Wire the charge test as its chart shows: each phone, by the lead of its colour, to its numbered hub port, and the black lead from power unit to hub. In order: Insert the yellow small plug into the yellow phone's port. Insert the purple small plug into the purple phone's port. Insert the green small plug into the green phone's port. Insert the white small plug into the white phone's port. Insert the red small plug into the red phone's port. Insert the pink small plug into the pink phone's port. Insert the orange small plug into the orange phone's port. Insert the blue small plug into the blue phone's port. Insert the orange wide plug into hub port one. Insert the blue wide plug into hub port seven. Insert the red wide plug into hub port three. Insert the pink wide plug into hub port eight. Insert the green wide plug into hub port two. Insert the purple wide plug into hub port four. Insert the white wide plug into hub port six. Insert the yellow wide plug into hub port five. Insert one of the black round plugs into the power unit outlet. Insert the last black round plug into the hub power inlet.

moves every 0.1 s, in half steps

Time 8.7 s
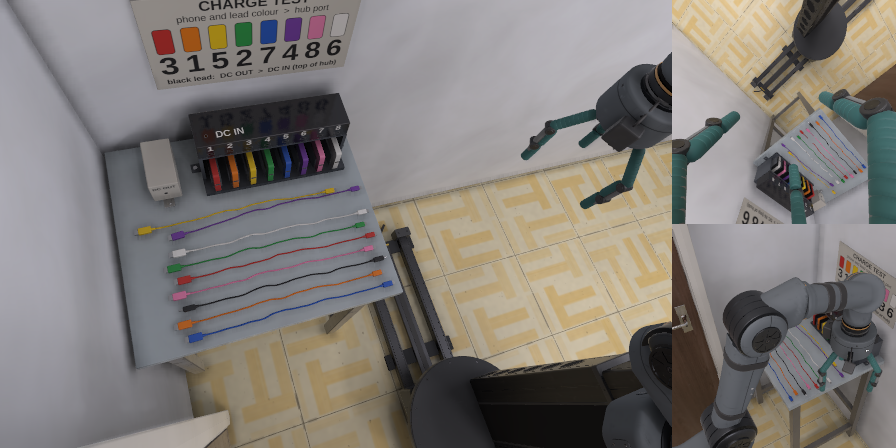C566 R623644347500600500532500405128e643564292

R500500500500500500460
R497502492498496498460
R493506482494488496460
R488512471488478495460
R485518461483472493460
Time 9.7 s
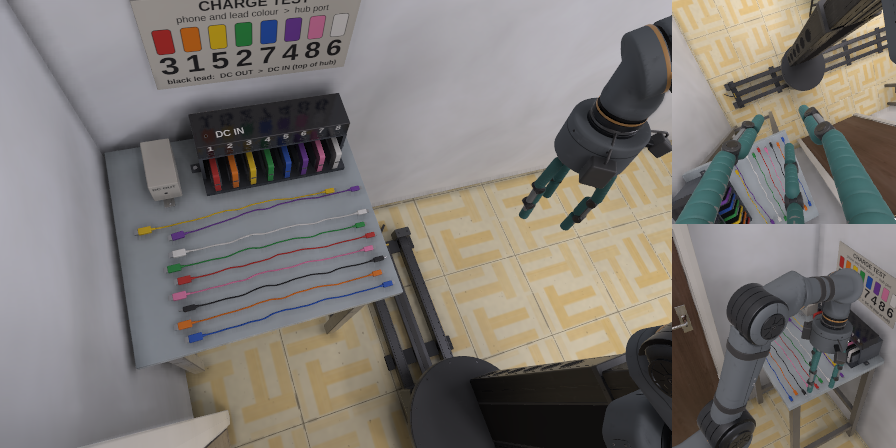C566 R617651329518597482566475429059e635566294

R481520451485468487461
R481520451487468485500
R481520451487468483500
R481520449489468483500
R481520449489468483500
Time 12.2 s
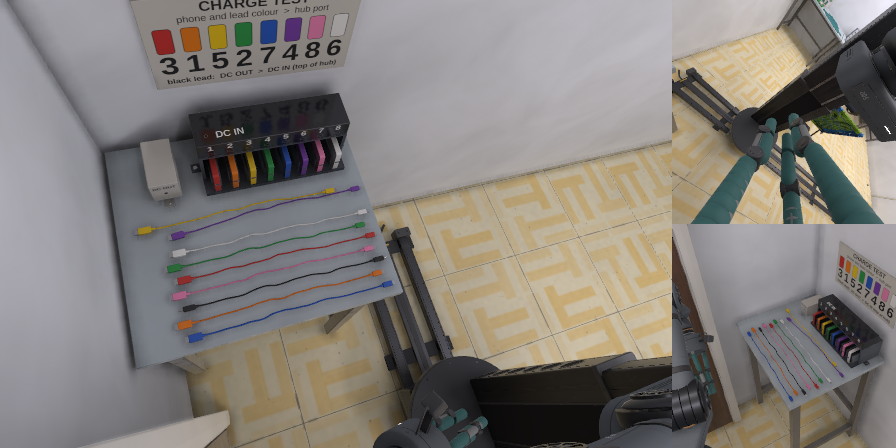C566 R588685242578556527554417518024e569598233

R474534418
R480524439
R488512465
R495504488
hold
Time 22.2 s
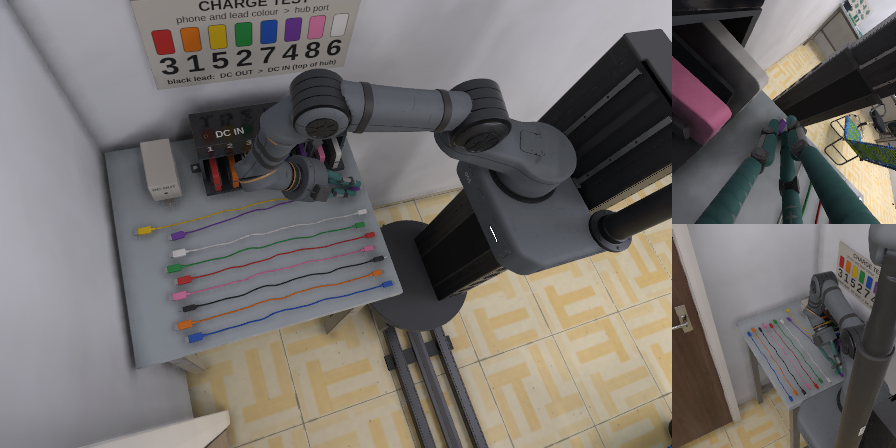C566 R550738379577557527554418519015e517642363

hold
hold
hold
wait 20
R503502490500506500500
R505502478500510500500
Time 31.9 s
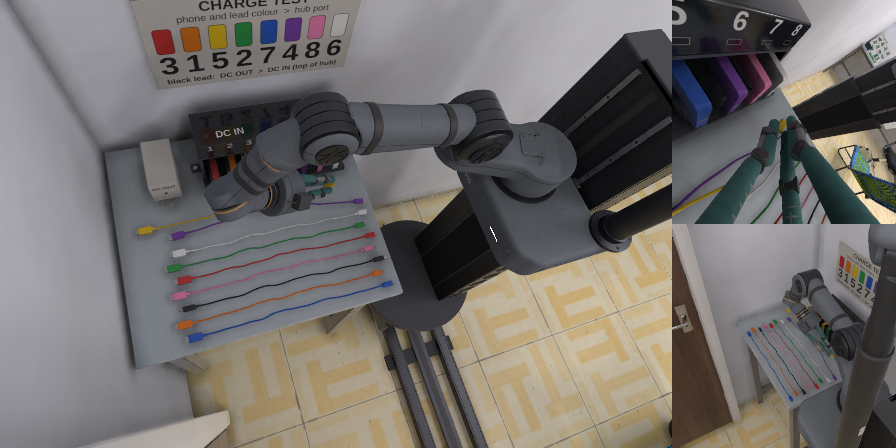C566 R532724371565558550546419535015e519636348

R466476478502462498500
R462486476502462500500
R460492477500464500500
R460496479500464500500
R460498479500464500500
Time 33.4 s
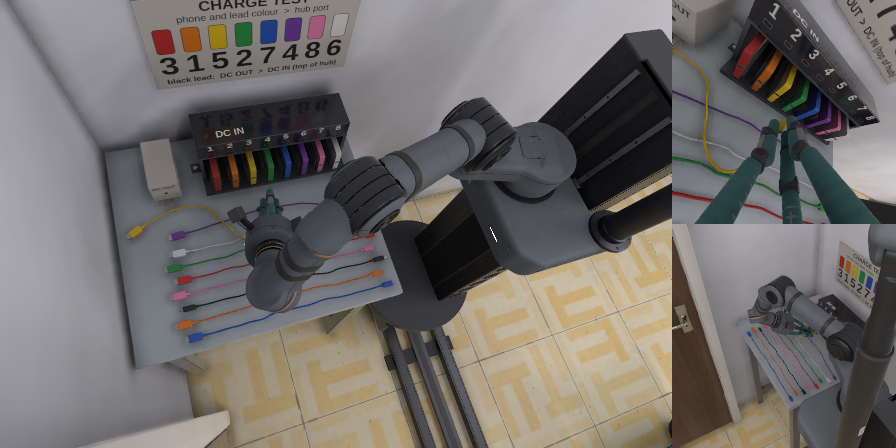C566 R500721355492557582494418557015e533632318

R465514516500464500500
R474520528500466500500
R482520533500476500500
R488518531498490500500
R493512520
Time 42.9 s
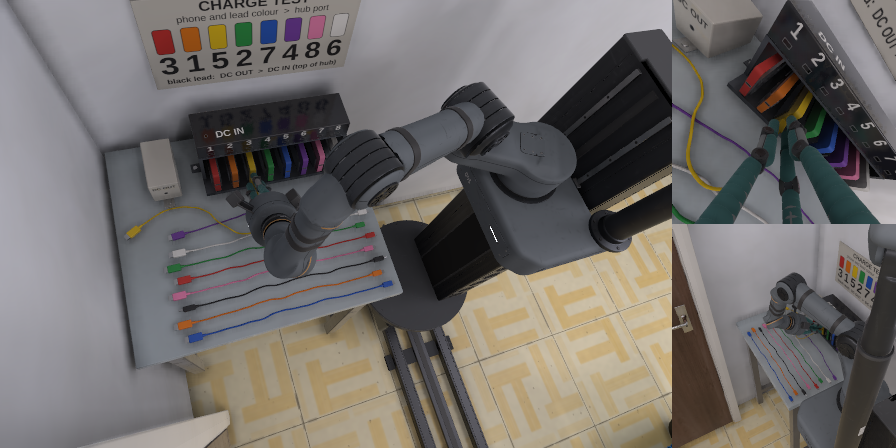C566 R491726368472558576481419555015e533630328

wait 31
R500500504502500502510
R500500504502502502508
hold
hold
hold
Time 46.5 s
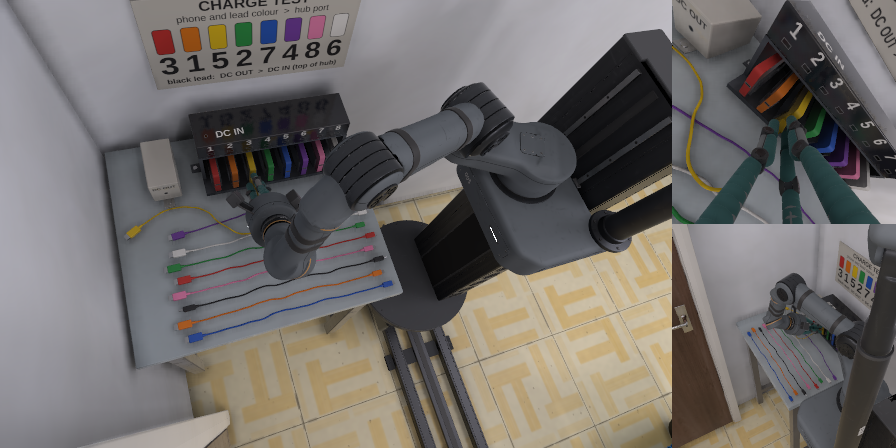C566 R491726368472557577482418554015e533631328

hold
hold
R500502502
R502500500
R507490487500502498500
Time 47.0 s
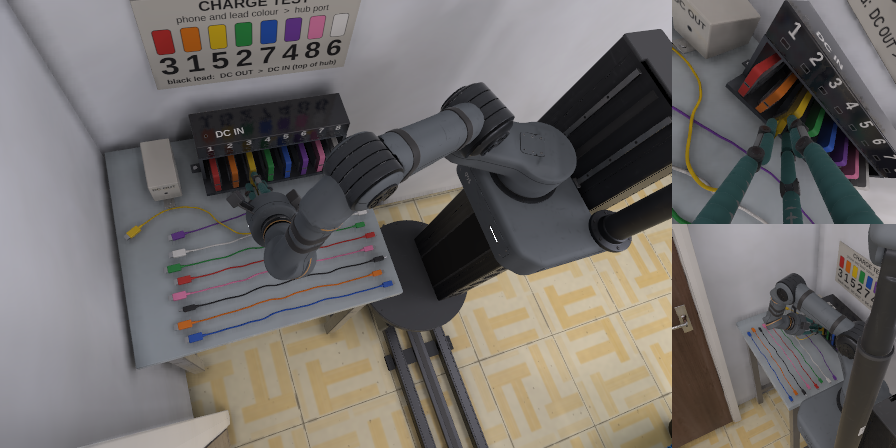C566 R491726368472557577482418554022e533631328

R516480473500506500500
R526476468500518500500
R536480472500530500500
R541486479500536500500
R545490485500536500500
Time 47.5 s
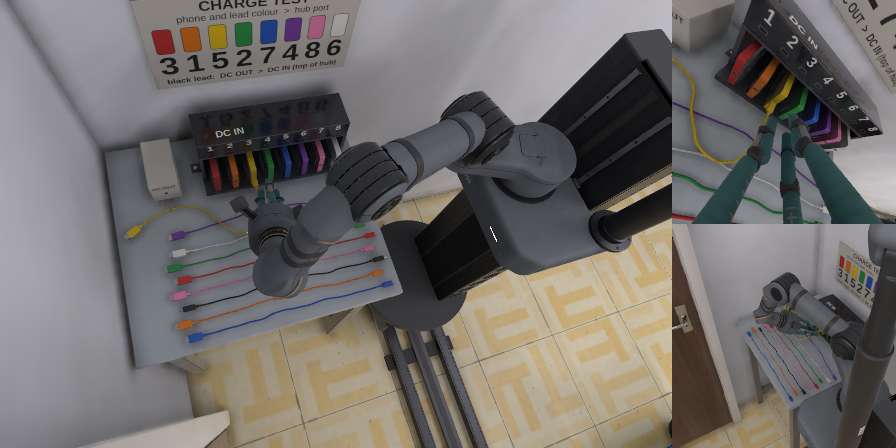C566 R500721361490557581495418557023e533629323

R547492491500538498500
R548494493502538498500
R548494495502536500500
R550494495500536500500
R548494497500538500500
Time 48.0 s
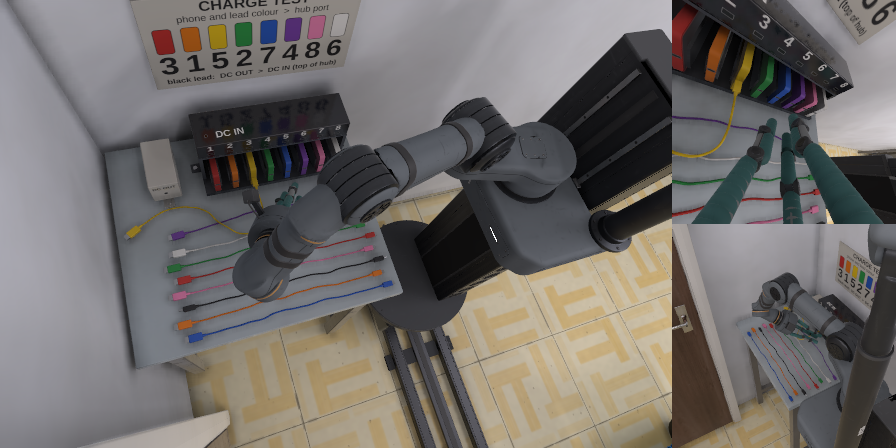C566 R513719359516557580512418556023e531631322

R548494497500538500500
R548496497500536500500
R550496499500536500500
R550496501500538498500
R550498501500538498500
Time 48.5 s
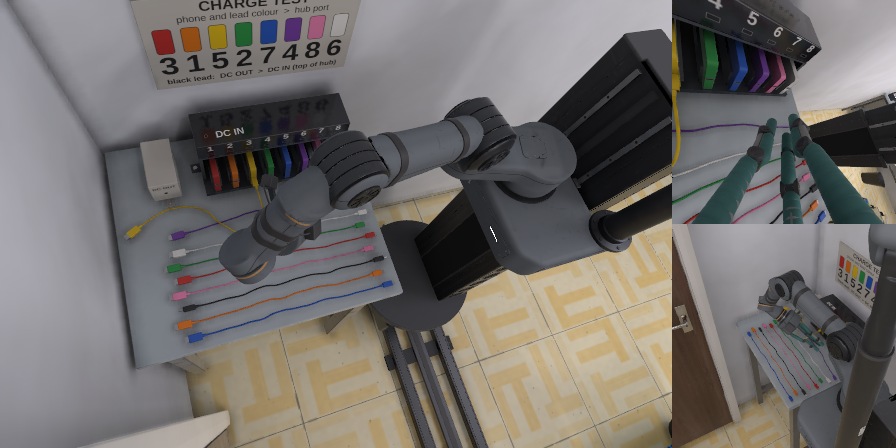C566 R527718358545557568532418547023e527631328

R548500501500538500500
R550498503500538500500
R550500505500538500500
R550500505500538500500
R550502505498536498500
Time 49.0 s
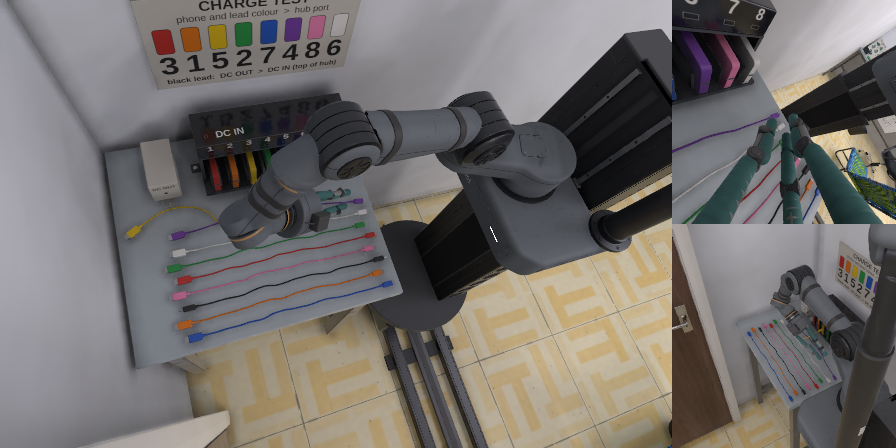C566 R541718359566557548547418533023e525628338

R550502505498536498500e498490556
R550502505500538500500
R551504507500538500500
R548512505500538500500
R544520505500536500500
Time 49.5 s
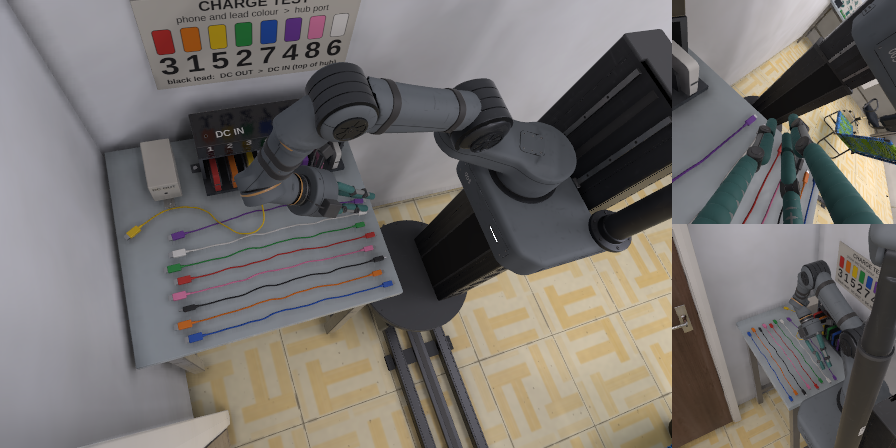C566 R554719361578557526555418517023e524626352

R530530504498526500500
R512534503498512500500
R504524500500504500500
hold
hold
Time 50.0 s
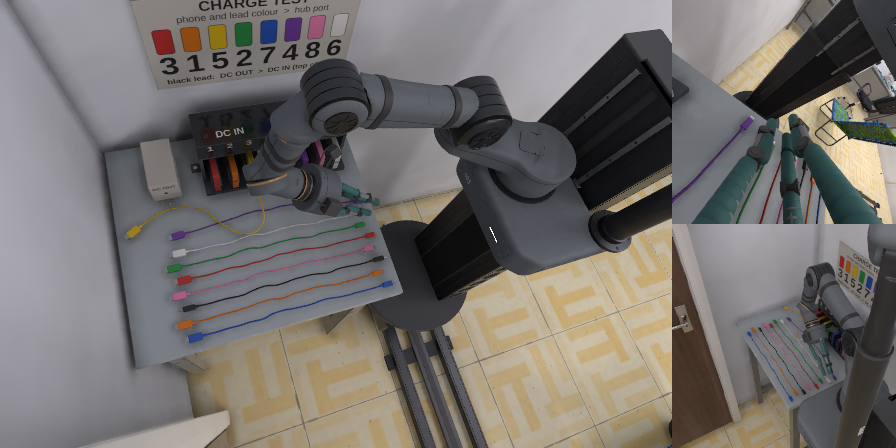C566 R558726361581557516556418511023e522630357

hold
R495510514
R490524527
R482536537
R481542539
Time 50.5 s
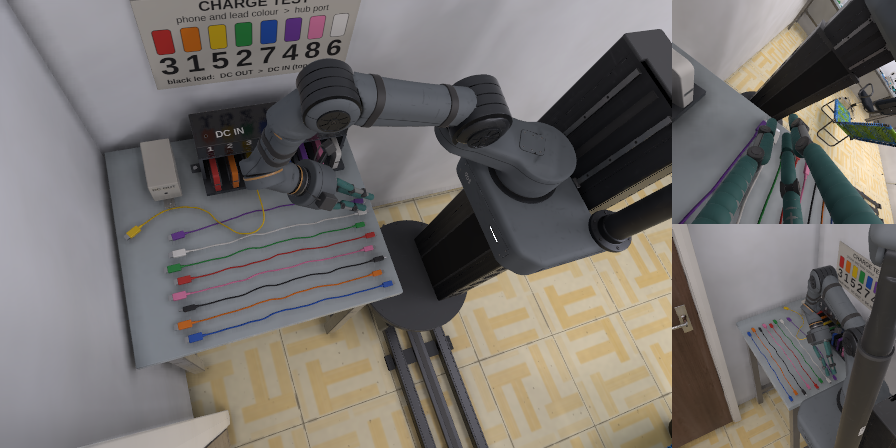C566 R555731368581557516556418511023e520634361

R482536529
R487526515
R492516505
R496512500
R498510500
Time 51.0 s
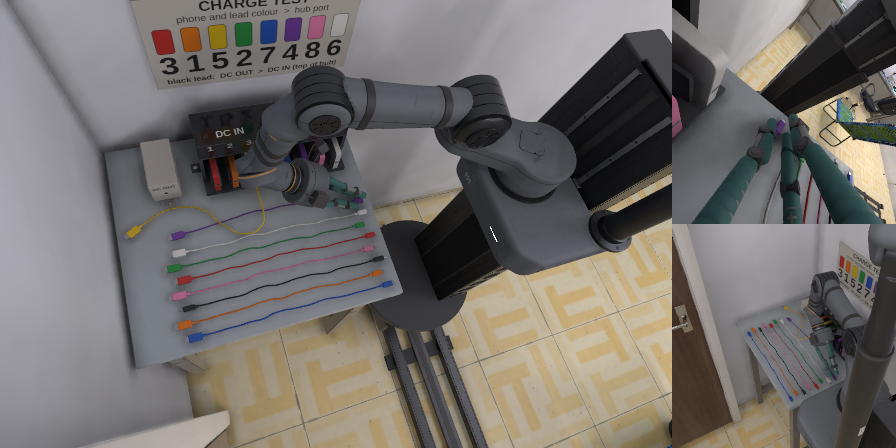C566 R553737371581557516556418511023e518641364

R498508500500500502477
R498506500
hold
hold
hold
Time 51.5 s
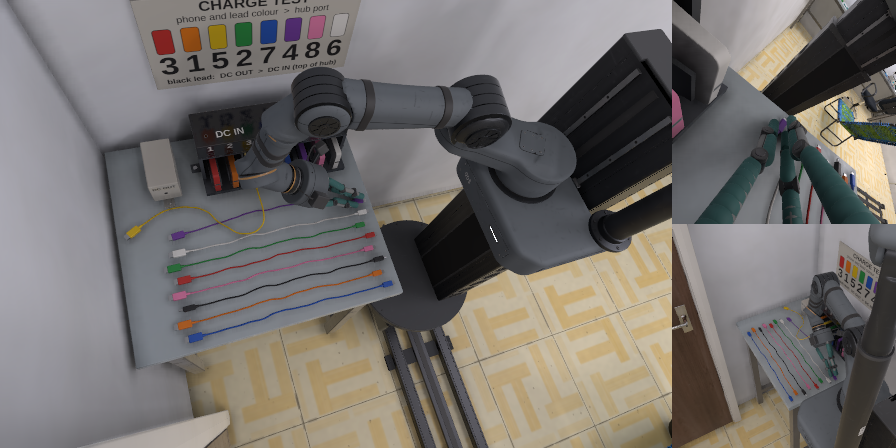C566 R552738371580557516556418511015e518642364

hold
hold
hold
hold
hold
hold
hold
hold
hold
hold
hold
R500502500
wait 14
R500486498500496500500
R500470498500488500500
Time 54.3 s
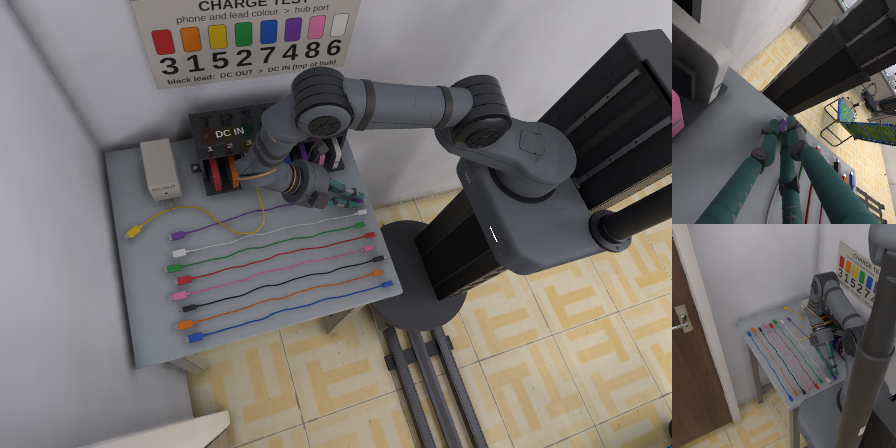C566 R552737370580558516556418512015e518641364

R502464498500478500500
R502464496500468498500
R498466494500464498500
R493468492502464498500
R487470493502464500500
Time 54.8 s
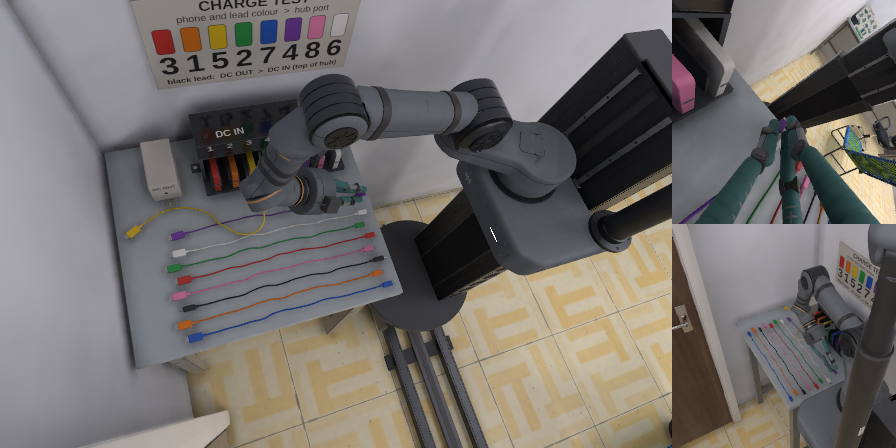C566 R552728369572558538551418527015e522631351

R483472493502462500500
R480478493500462498500
R475482492500462498500
R471488492500464500500
R471492492502464500500
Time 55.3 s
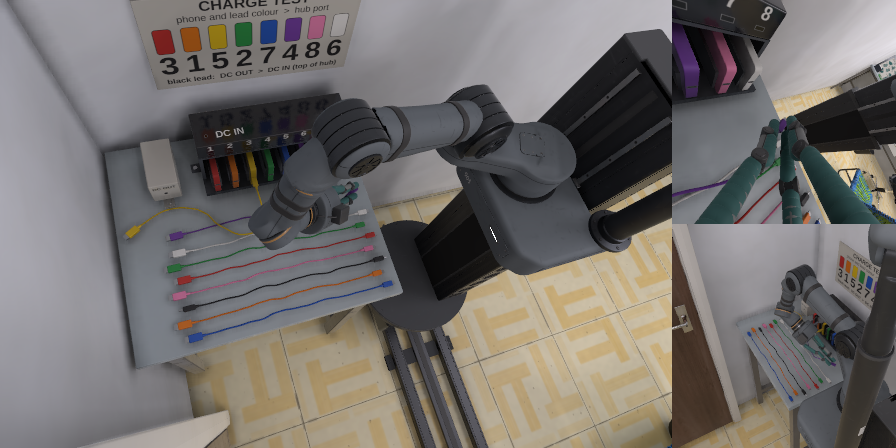C566 R546722367555558560539418543015e528626336

R471496492502464500500
R469498492500462500500
R469498492500462500500
R471498492500464500500
R472498494500464500500
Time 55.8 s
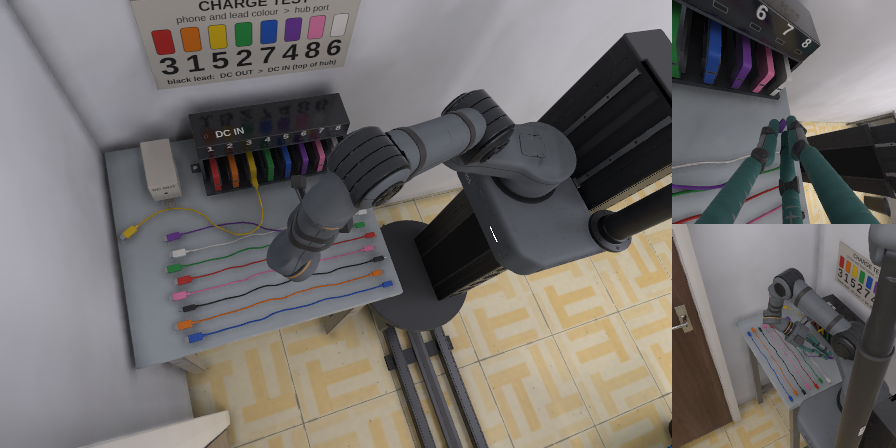C566 R538721365531557576522418553015e534625325

R470500496500464500500
R470500496500462500500
R472502498500462502500
R472502502500464502500e529496490
R472504508500464500500
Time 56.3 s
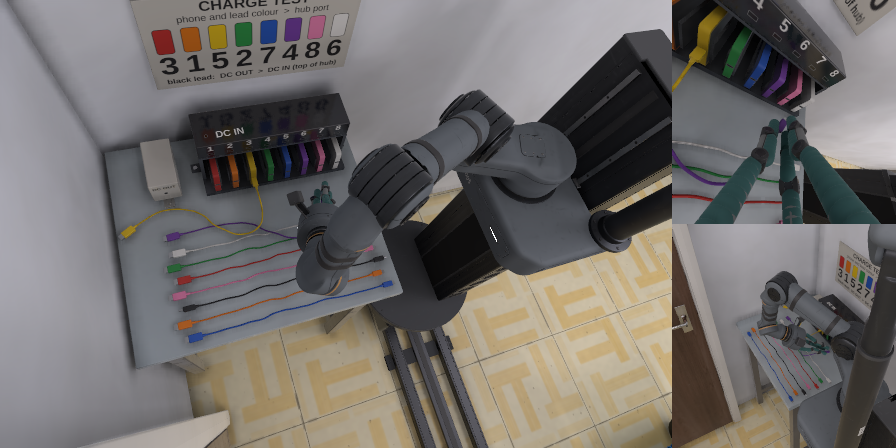C566 R529721364503557582503418557015e541623319

R475508514500464500500
R477510516500464500500
R481512521500464500500
R488514527498466500500
R490516531498476498500
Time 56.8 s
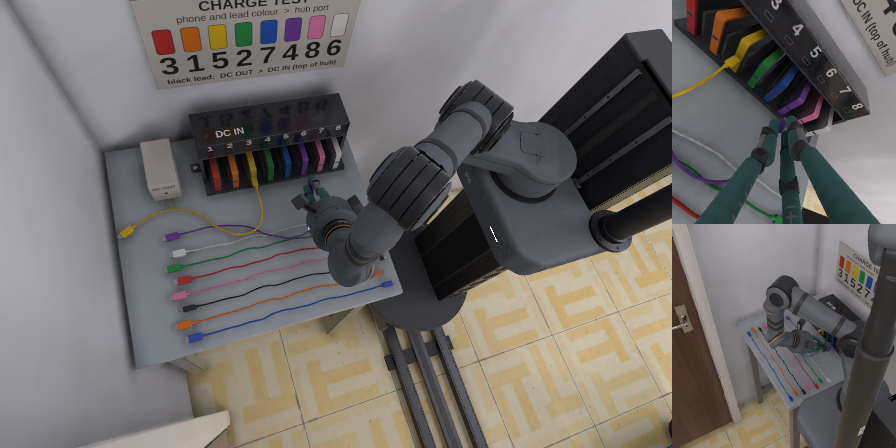C566 R524724368478557579485418555015e547623319

R492516529500490498500
R493510518500498500500
R498504504
hold
hold
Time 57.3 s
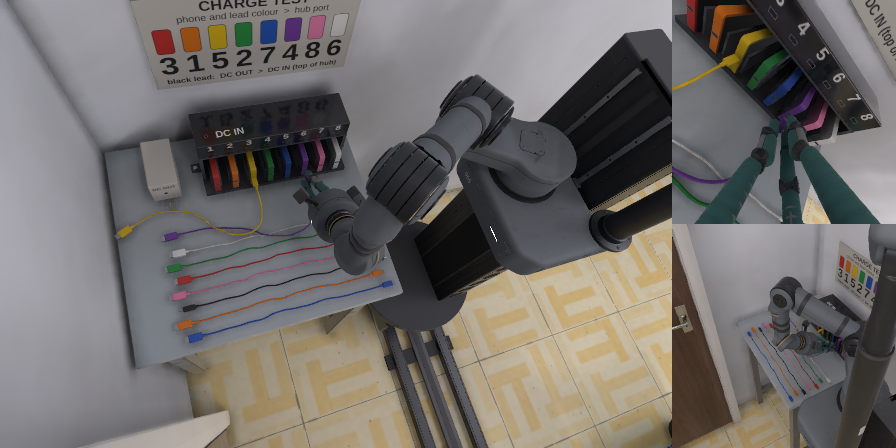C566 R523726373472558577480418554015e546625321

hold
hold
hold
hold
hold
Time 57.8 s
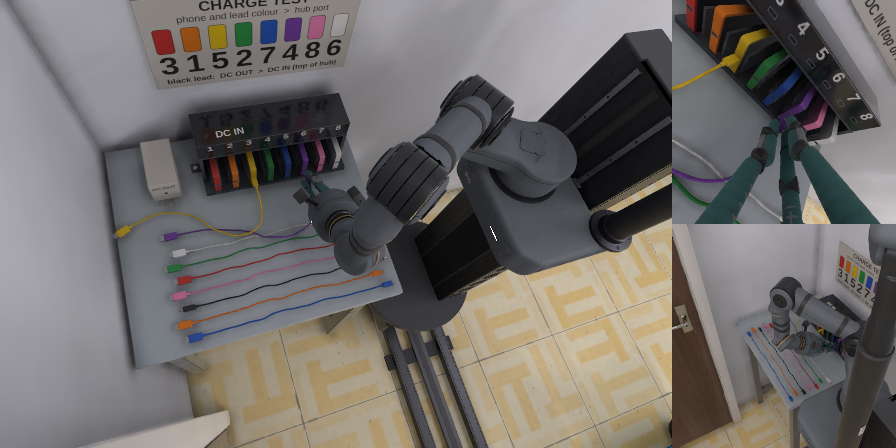C566 R523726373472558577481418554015e546625321

hold
hold
hold
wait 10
R498500502
R498500504
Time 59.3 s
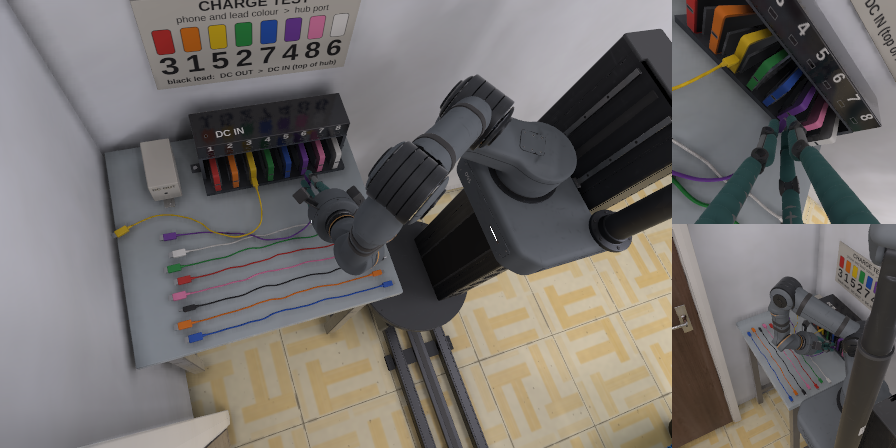C566 R522726373472558577480418554015e546625322

R499500508
R499500510502500502500
R497502508
R497502508
R497500510
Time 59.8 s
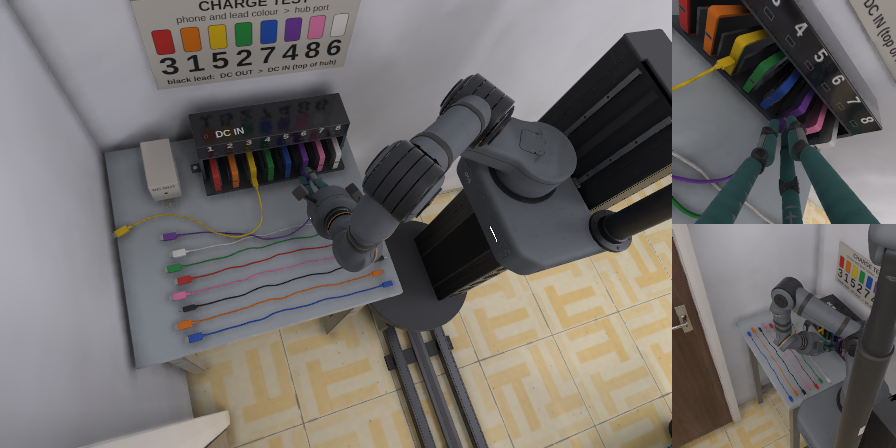C566 R522727376472557577481418553015e545626323

R497498510
R497498510
R497500512
R497500516
R495500518
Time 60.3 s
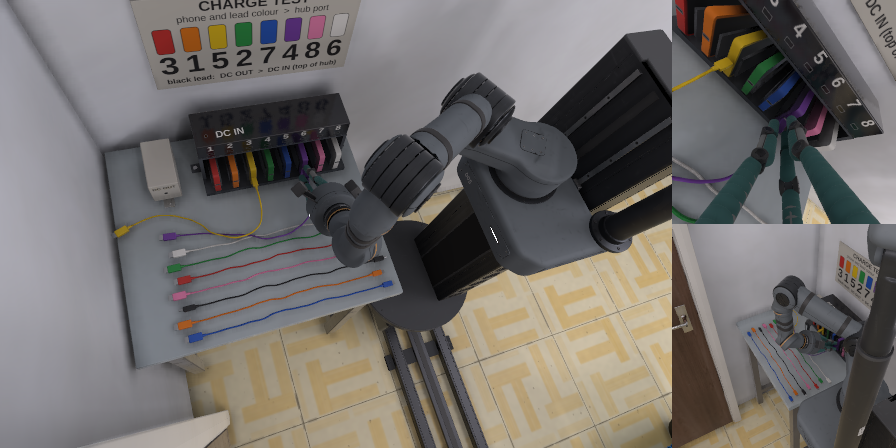C566 R521727377471558577481418554015e545625325

R495500522
R493500522
R500500502500500500500
hold
hold
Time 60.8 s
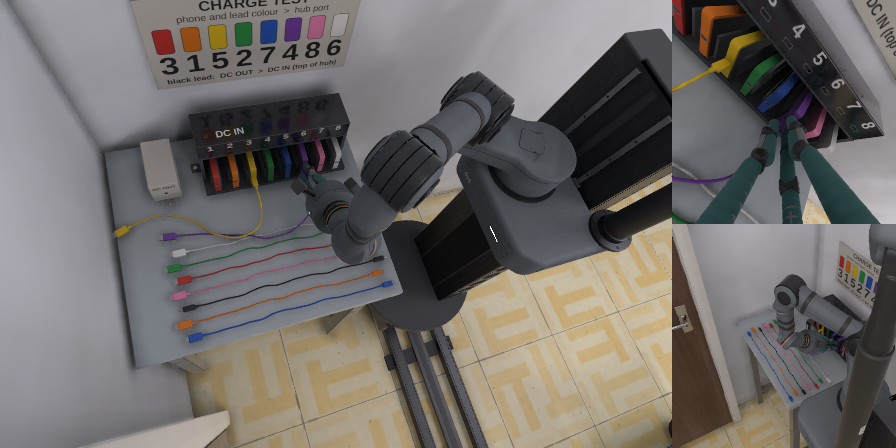C566 R521726377471558576480419555015e545625325

hold
R500500504502500500500
hold
hold
hold
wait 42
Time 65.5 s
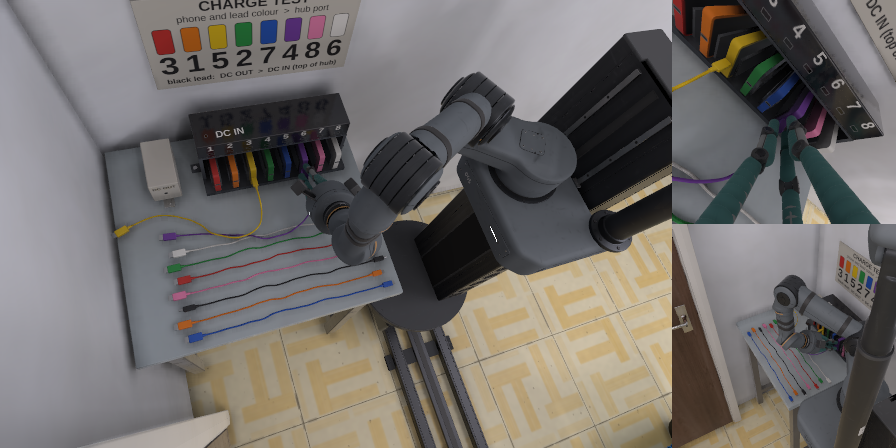C566 R521726377471558576480418554015e544625325

R500500502502502500510
R500500504502502502508
hold
hold
R500500502
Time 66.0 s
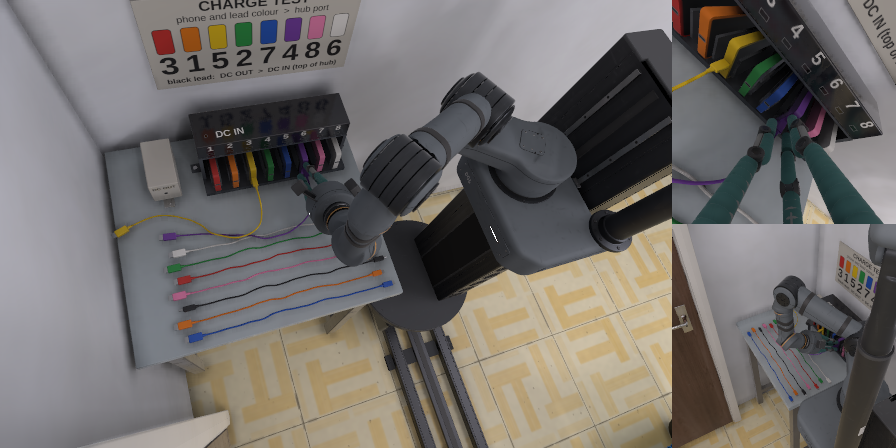C566 R521726378471557577481418553022e544626325

R505494492
R510484475500504500500
R516478463500514500500
R521478460500526500500
R524484464500534498500
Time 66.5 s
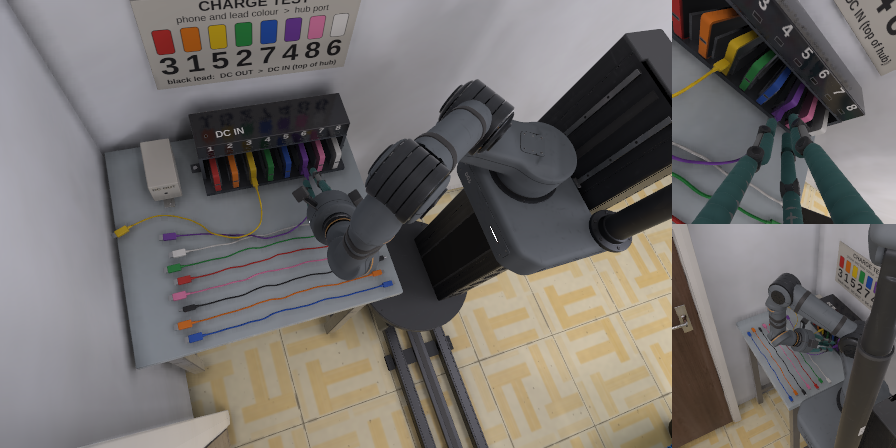C566 R525722370482557580489418556023e545622321

R526488468500538498500
R530490470500538500500
R532490470500536500500
R532492472500536500500
R532494472500538500500
